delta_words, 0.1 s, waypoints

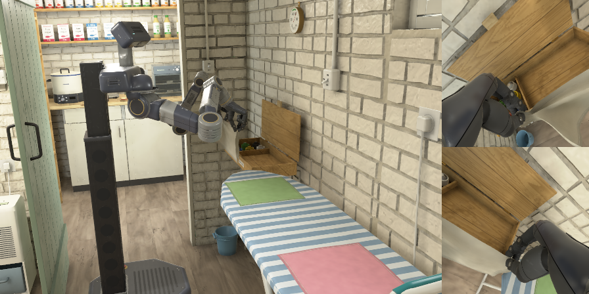R 67 430 1876, 0 100 0, 97 0 23, 0, tips 17 33 123, 24 46 124, 7 47 122, -10 43 56, -22 42 51. L 9 431 2111, -1 100 0, -97 -1 -23, 0, tips 16 -31 123, 24 -44 123, 6 -43 123, -10 -43 56, -22 -41 51. Base. Camera 651, -1 26 96, 100 3 0

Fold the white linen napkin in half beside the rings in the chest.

R near 1 tipaway 0t502524491i495489494m498494497r500500500l501499501 L right 0 tipaway 0t502476491i495510495m498508494r500500500l500500500 B500509501
